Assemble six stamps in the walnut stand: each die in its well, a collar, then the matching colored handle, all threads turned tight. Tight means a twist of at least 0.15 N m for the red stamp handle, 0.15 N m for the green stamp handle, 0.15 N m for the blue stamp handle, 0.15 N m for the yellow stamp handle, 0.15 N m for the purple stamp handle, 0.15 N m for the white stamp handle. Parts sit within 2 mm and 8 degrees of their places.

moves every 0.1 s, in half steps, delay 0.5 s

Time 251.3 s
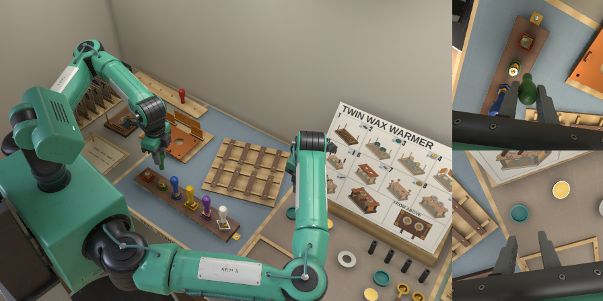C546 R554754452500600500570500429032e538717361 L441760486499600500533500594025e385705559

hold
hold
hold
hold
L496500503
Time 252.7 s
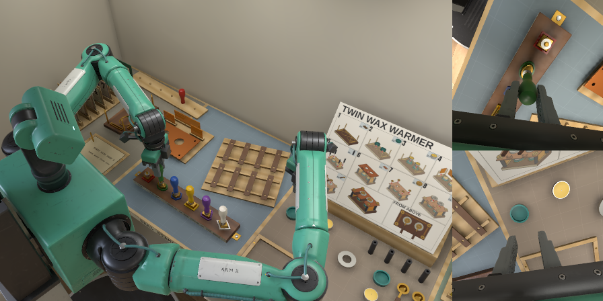C546 R554754452500600500570500429032e538717361 L441764482499600500527500596025e388707558

hold
hold
L496502500500526500500
L496502500500554500500
L496502500500578500500
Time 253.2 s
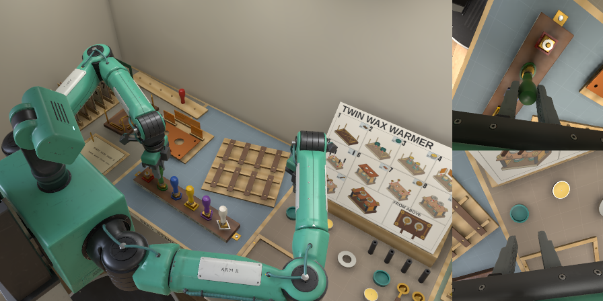C546 R554754452500600500570500429032e538717361 L441766482499600500528500596025e388708558

L496502500502596501500
L496502500502606501500e501512503
L497502501500608500500
L497502501500608500500
L497502501503608499500e502512501
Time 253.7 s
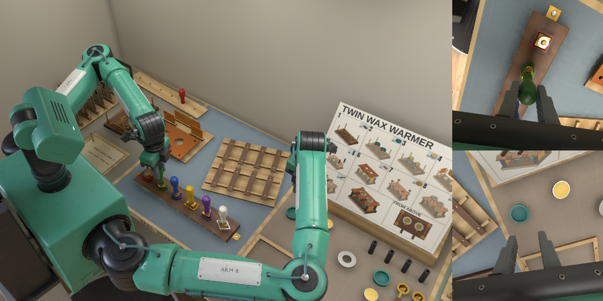C546 R554754452500600500570500429032e538717361 L441766482500600500552500585025e388709559

L497502501503608499500
L496502503500608500500
L496502503500608500500e497508501
L497502501501606498500
L497502501503608499500
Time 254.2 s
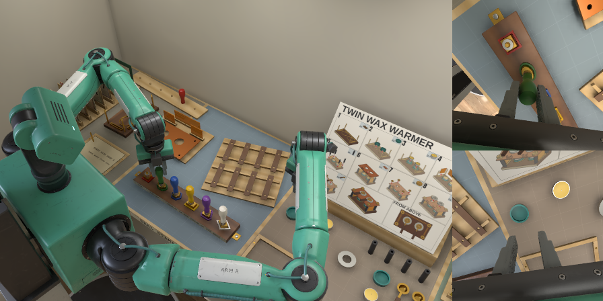C546 R554754452500600500570500429032e538717361 L440767482500600500600500502025e389712559

L499502502503608499500
L499502502501608498500
L499502502501608498500e496508503
L499502502501608498500
L499502502501604498500
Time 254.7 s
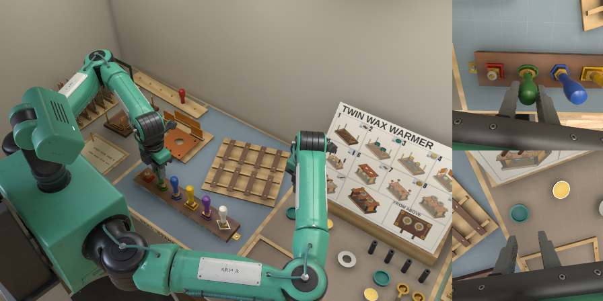C546 R554754452500600500570500429032e538717361 L440767482500600500554500416025e389714559

L499502502501586498500
L499502502501562498510
L500502500501534498500
L498500499501508498500
L496498500500478500500
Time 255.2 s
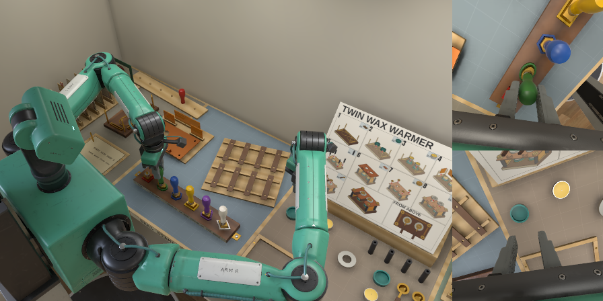C546 R554754452500600500570500429032e538717361 L440767482500600500457500410025e389717559

L496498500500450500500e497490501
L497498501500422500500
L498498499500402500500
L498498499500392500500
L497498501500392500500
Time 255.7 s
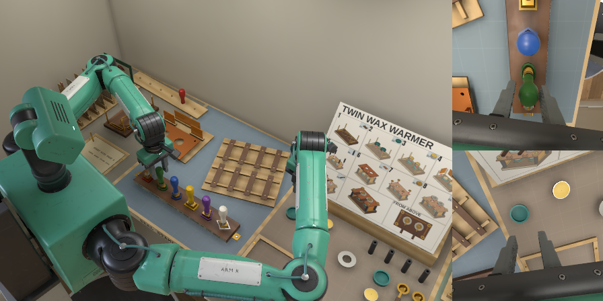C546 R554754452500600500570500429032e538717361 L441767482500600500428500430035e389718559

L497500501498392499500e496488500
L498500499498392499500
L498498499500392500500
L496498500500392500500
L496498500498392499500
